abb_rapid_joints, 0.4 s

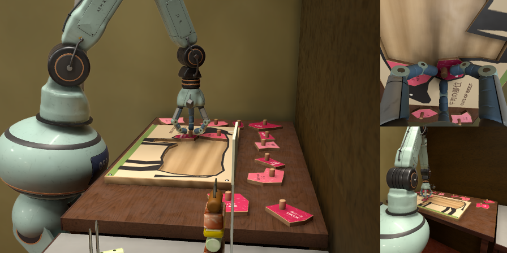R joints -25 20 130 -6 23 -126, 315 158 37, 0 2 -100, -91 40 1, 27, tips 0 -21 132, 19 11 133, -19 11 132. Torso joints 277. Base. Camera 524 -1312 424, -14 96 -24, 99 14 0
MoveAbsJ [-24.6,19.5,129.9,-5.9,23.3,-126.4], vmax, fine, tool0;
g_MoveTo 27.1;
Set_thumb [0.0,-21.3,132.4];
Set_index [19.0,10.6,132.8];
Set_middle [-18.8,10.7,132.4];
Set_torso [276.7];
Set_base [0.0,0.0,0.0];

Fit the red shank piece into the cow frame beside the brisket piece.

MoveAbsJ [-17.1,18.7,123.0,-2.6,30.7,-136.9], vmax, fine, tool0;
Set_thumb [0.0,-21.9,132.2];
Set_index [19.1,11.3,132.0];
Set_middle [-19.5,11.5,132.4];
